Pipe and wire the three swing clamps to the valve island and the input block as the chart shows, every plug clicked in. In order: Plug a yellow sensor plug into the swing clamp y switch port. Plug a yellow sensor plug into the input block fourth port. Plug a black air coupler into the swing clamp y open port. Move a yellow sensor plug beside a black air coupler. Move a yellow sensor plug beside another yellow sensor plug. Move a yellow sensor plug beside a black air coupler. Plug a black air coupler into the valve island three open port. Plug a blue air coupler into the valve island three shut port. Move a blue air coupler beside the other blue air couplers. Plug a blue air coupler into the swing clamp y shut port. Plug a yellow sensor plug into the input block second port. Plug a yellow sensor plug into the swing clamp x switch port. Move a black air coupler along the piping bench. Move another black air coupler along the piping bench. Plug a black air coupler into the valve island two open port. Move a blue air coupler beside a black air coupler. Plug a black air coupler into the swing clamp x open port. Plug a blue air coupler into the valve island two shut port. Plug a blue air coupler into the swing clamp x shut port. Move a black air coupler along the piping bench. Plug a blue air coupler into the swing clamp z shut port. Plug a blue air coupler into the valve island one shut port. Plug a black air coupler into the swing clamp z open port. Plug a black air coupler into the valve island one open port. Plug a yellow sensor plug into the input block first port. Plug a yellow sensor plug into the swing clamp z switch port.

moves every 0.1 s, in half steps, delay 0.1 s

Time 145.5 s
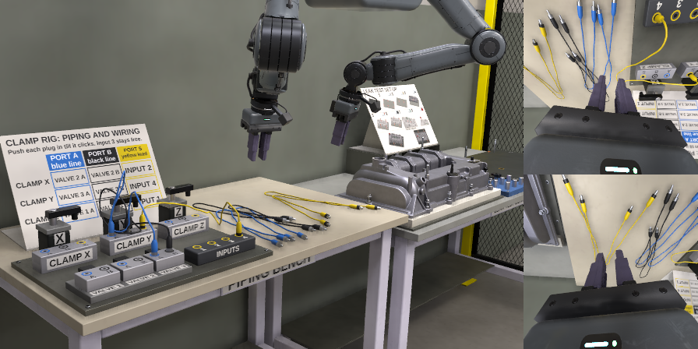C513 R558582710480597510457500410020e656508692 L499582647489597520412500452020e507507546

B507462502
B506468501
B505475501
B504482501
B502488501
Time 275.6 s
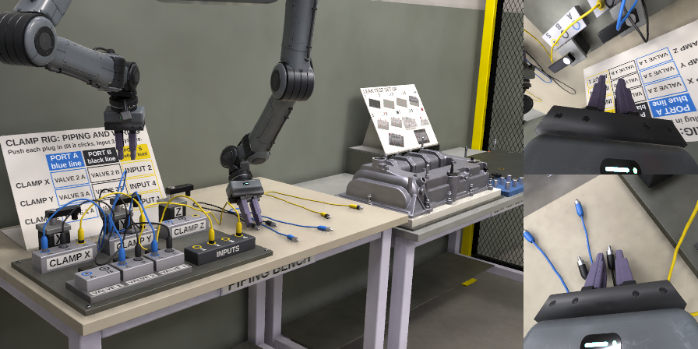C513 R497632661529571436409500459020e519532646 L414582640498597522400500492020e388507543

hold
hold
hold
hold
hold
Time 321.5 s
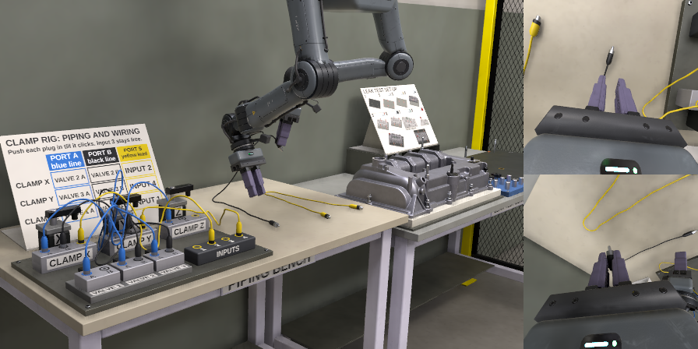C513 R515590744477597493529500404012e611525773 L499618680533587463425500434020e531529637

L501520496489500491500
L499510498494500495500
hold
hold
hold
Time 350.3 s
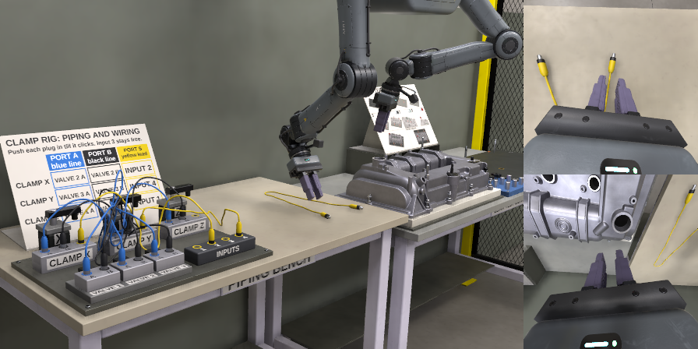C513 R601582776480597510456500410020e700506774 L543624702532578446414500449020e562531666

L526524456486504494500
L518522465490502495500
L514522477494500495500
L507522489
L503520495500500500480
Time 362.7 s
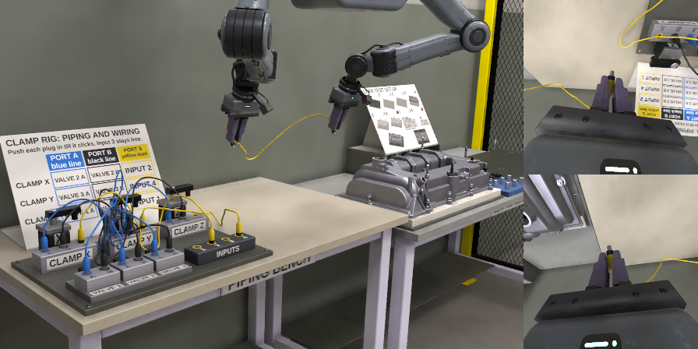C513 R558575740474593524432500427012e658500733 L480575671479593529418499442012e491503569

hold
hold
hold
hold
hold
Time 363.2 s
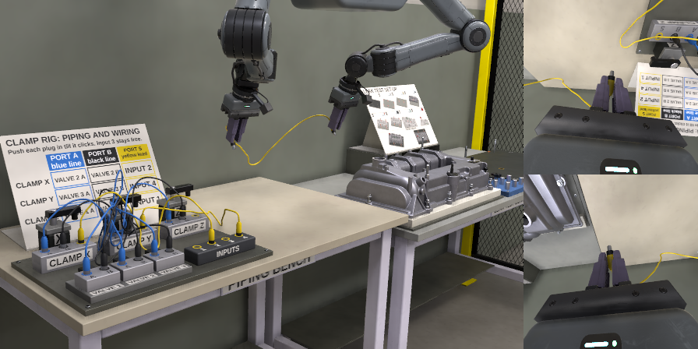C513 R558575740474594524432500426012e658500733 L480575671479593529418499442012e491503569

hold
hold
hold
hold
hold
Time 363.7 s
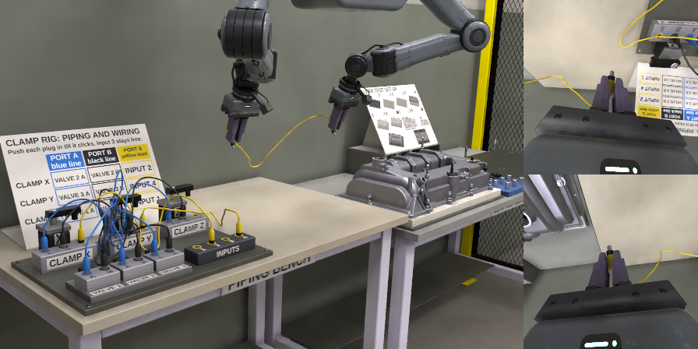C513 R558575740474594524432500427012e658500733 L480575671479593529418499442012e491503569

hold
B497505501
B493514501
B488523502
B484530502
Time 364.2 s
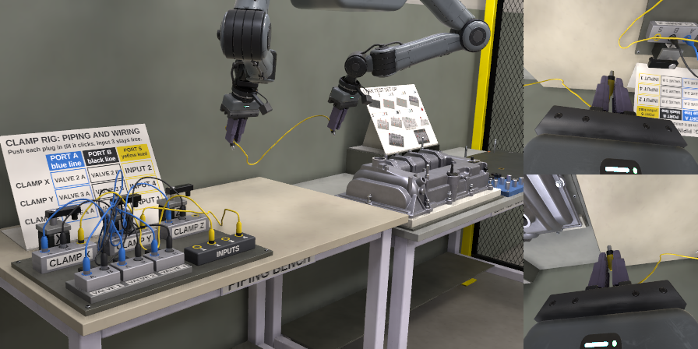C513 R557575737474594524432500426012e656500730 L480575669479593529419499442012e490503566

B481537503
B478543504
B475548504
B473552504
B471556505
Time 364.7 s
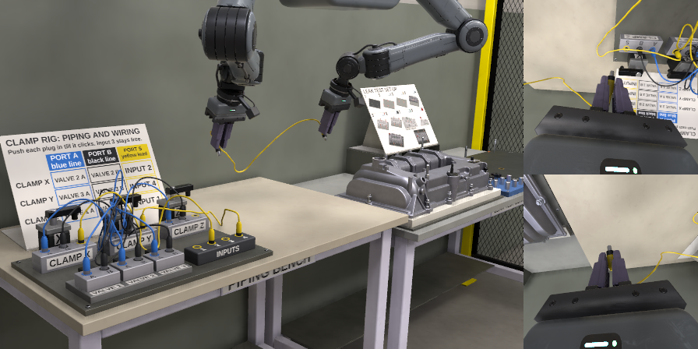C513 R547575714474594524433500426012e647500709 L471575645478593529419499441012e483503543

B470558505
B469560505
B469560505
B470559505
B471557504
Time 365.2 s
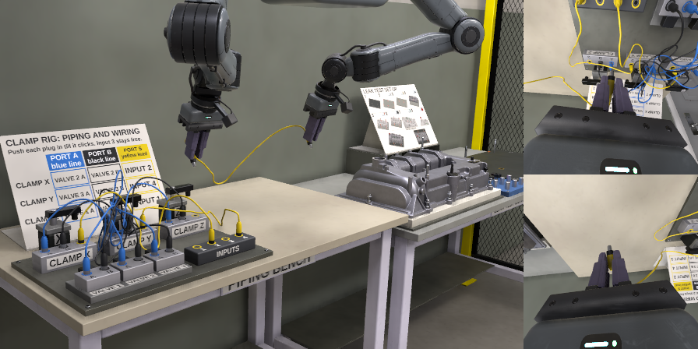C513 R533575680473594523435500424012e633500676 L458575609478593528420499439012e472503507

B472553504
B474549504
B477545504
B480539504
B483532503
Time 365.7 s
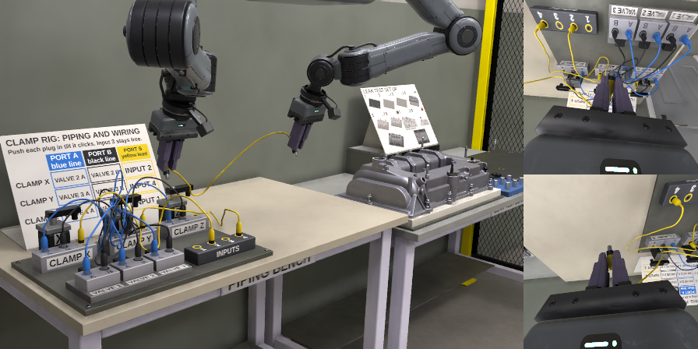C513 R521575648473594523436500423012e621500647 L447575576477593528421499438012e463503475

B487525502
B491518501
B495510501
hold
hold
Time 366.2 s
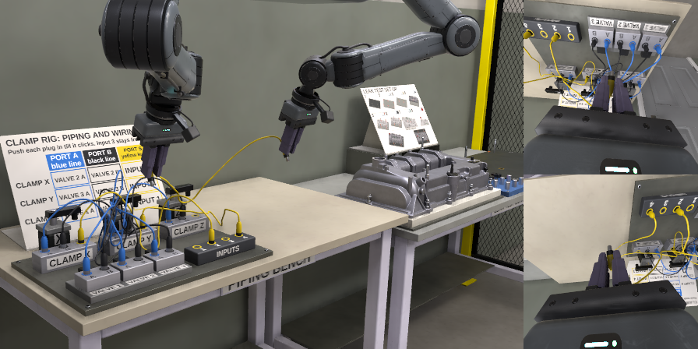C513 R516575635473594522437500423012e616500634 L443575562477593528422499438012e459503461

B500500500
hold
R497500499 L502500499
R487504504501496502500 L507506510503502503500
R469510510504492505500 L516516524508506506500
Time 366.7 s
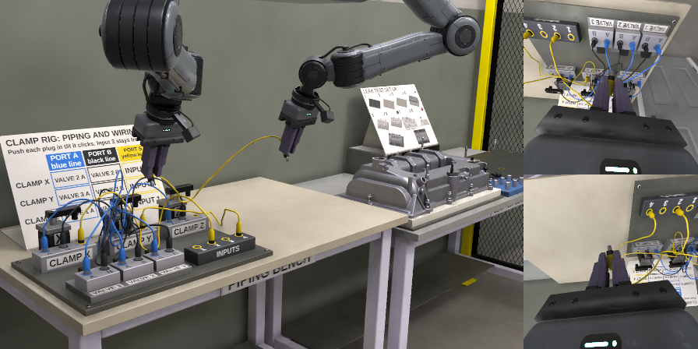C513 R516575635473594522437500423012e616500634 L443575562477593528422499438012e459503461

R446514515506488511500 L529526539513510508500
R428520517506484513500 L540534553518514511500
R417522522507480515500 L546540561523516514500
R409524523508478518500 L550542566524516516500
R407526523508478518500 L553544567524518516500
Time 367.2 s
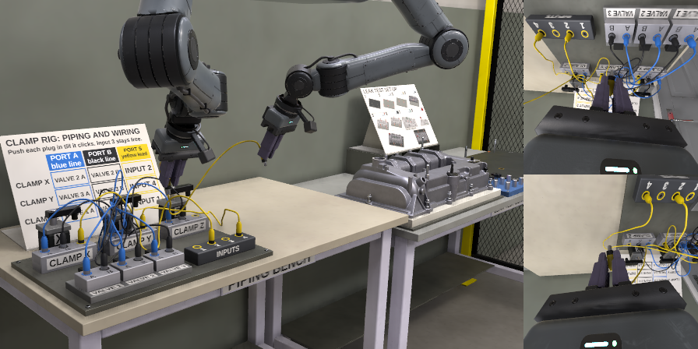C513 R500580639461589523447499415012e608508633 L451583574472586543416500446012e465510467

R407526523507476517500 L550546564523518514500
R404524522507476517500 L538548549518514511500
R407524523508478518500 L527548533513508507500
R410526522508478518500 L516550518508504504500
R414528521507478517500 L511552509504504501500
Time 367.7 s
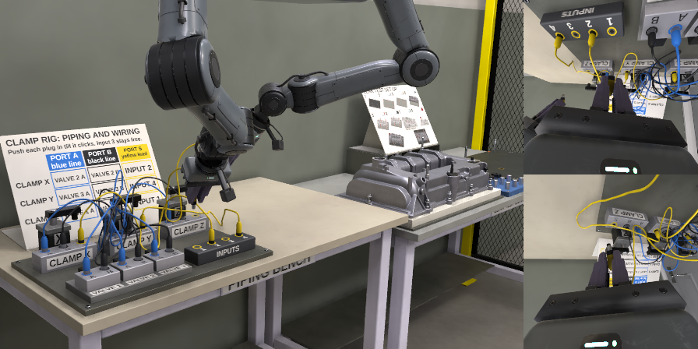C513 R473587646442579519467499406012e592519635 L463596589469573562410498457012e471517477

R433532515506482513500 L504556505
R455538510503488510500 L500556500
R475546506502494506500 L501548497
R485550505 L502538499
R494554502500498500500 L500522500
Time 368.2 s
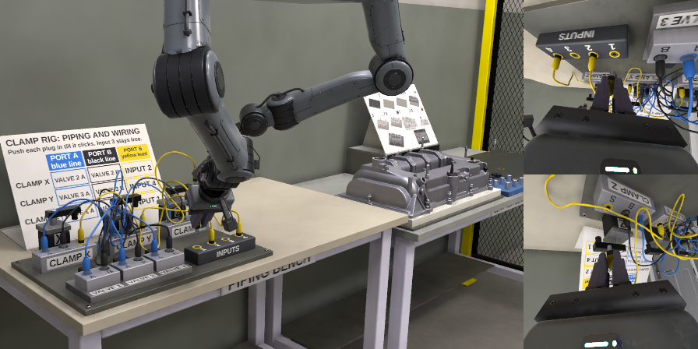C513 R457597650432572514481500402012e578524637 L464611591470571564409499459012e472521484

R500556500
R501550497
R500538500
R501520502
hold
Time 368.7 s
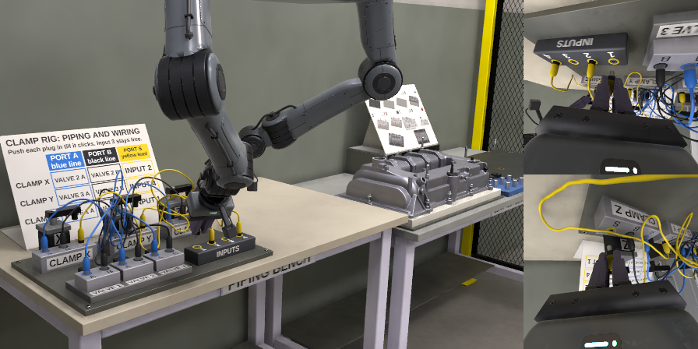C513 R456611650431572513482500402012e572527634 L464613591470571563409499459012e473522485

hold
hold
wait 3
R502514499 L499510498501500502500
R502524499503500501500 L499520498
R506522494 L500520500
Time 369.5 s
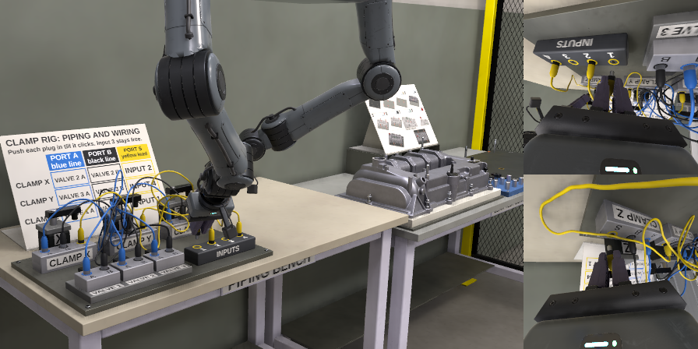C513 R456613650432572513482500402012e571527634 L464614591470571564409498459012e473522485

R515514487e506498498 L499518498
R523508480
R529502478 L500504500
R528500475
R521500481
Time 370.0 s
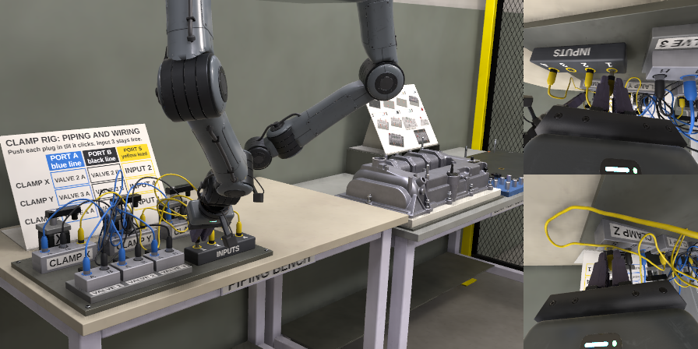C513 R461616646431571514482501402012e574527632 L464618590470571564409498459012e473523487

R505498494
R488498508
R480500515
R480500515
R481500514
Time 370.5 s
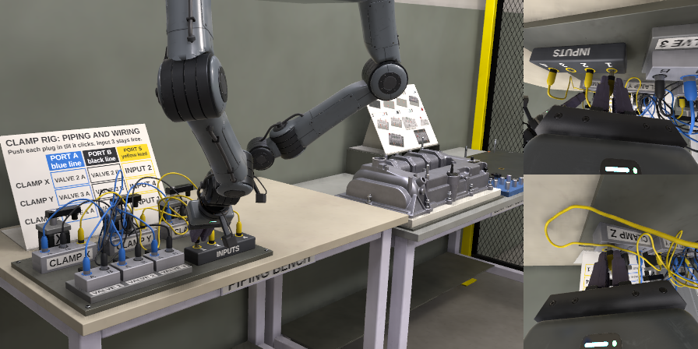C513 R461616645431571514482501402012e574527632 L464618590469571564409498459012e473523487

R483500512
R489498506
hold
hold
hold
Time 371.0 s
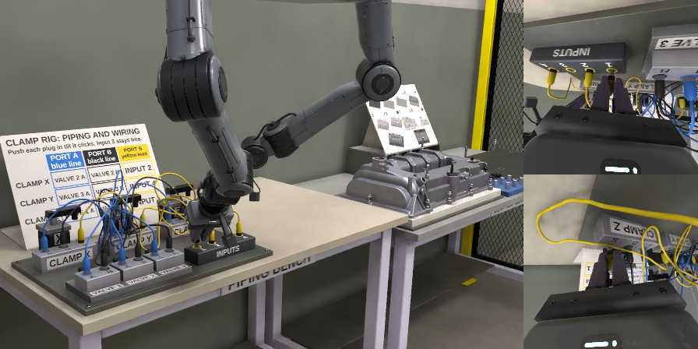C513 R458616648431571514482501402012e571527633 L464618590470571564409498459012e473523487

R498500501
hold
R500500500
hold
R504500501
R515500500
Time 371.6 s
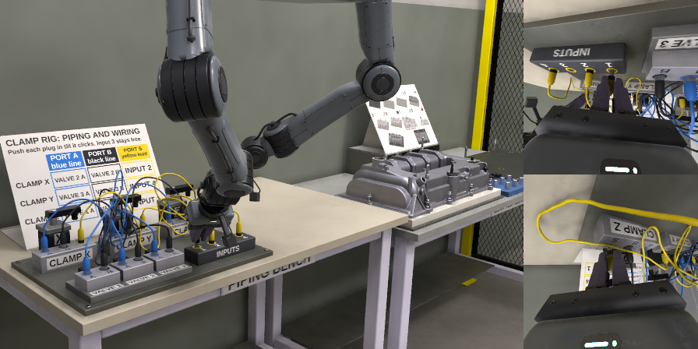C513 R458616648431571514482501402012e571527633 L464618590470571564409498459012e473523487

R527502498
R536502493
R541500491
R543502491
R539506492
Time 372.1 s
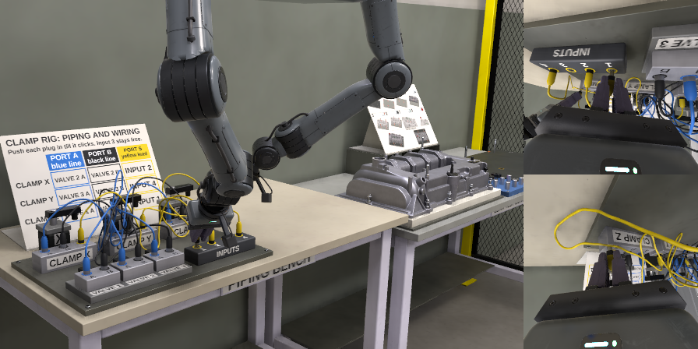C513 R467616646431571514482501402012e578526633 L464618590470571564409498459012e473523487

R530514497
R517520501
R501518510
R488514516
R479506521
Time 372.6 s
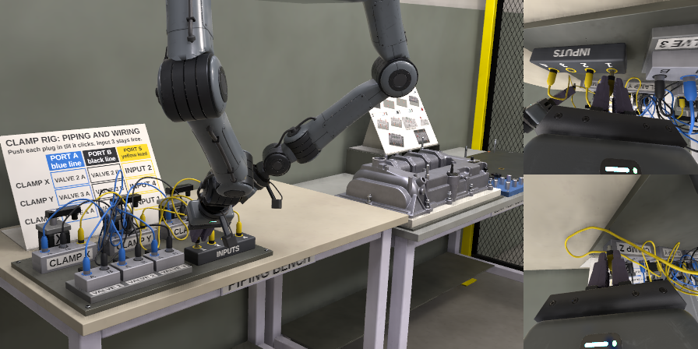C513 R472620647431571514482501402012e581525632 L464618590470571564409498459012e473523487

R478498522
R483484518
R488472508
R487472498
R479478492
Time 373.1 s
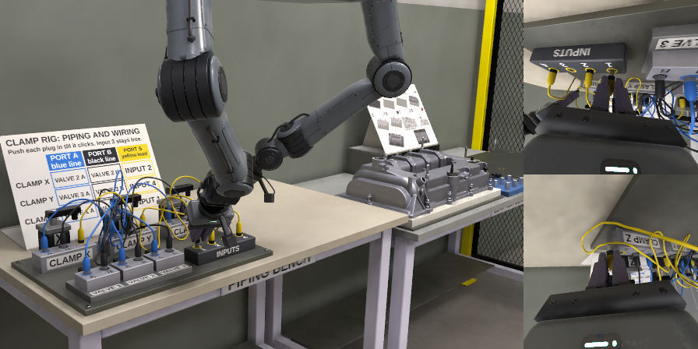C513 R467617651431571514482501402012e578525634 L464618591470571564409498459012e473523487

R467490489
R460500487
R467506489
R479508492
R491506497
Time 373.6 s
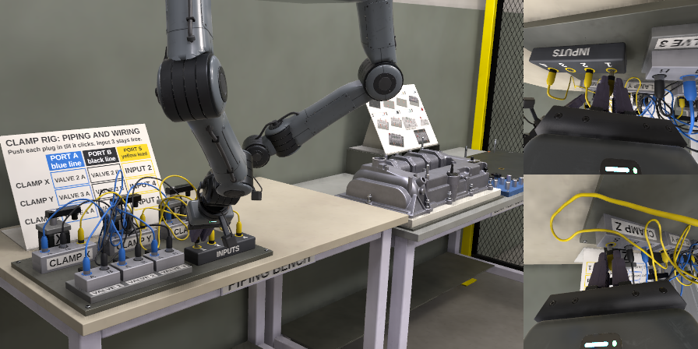C513 R458616648431571514482501402012e572527633 L464618590469571564409498459012e473523487

hold
hold
hold
hold
R501506502 L500506500
R501510502 L500510500
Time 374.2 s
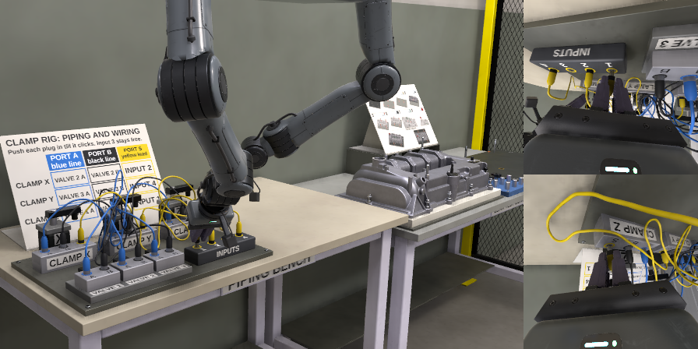C513 R458616648431571514482501402012e571527632 L464618590470571564409498459012e473523487

R501508502 L500508500498500501500
hold
hold
R500508500 L500508500
R500514500 L500514500
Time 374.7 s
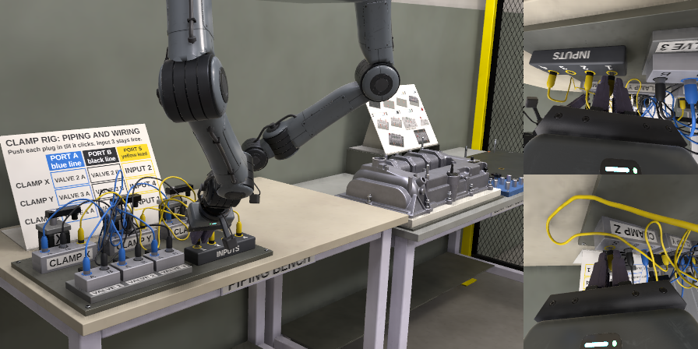C513 R458618648431571514482501402012e570527632 L464619591469571563409498459012e473523488

R501518502 L500516500
R503520501 L500518500
hold
L500510500
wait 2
R502506499499500498515 L500506500498500501515
R502502499500500500509 L500502500500500500508
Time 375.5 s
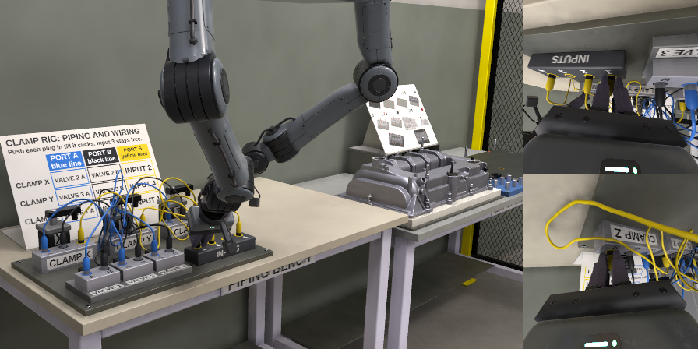C513 R457619648430570514482501402012e569528632 L464621590469570564409498459012e474524489

L500500500500500500500
hold
hold
hold
R500498500
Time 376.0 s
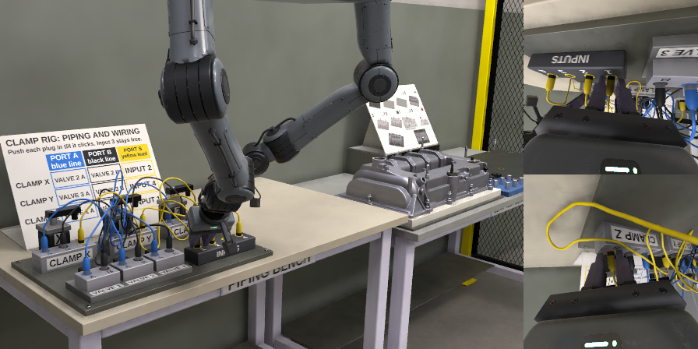C513 R458619648430570514482501402021e569528632 L464621591469570564409497459020e474524489

R502496499 L501496497
R512484498e522494510 L505482488
R523468495 L510468478
R530460495500502500500 L513460475
R526454496500506500500 L513452475e492478463
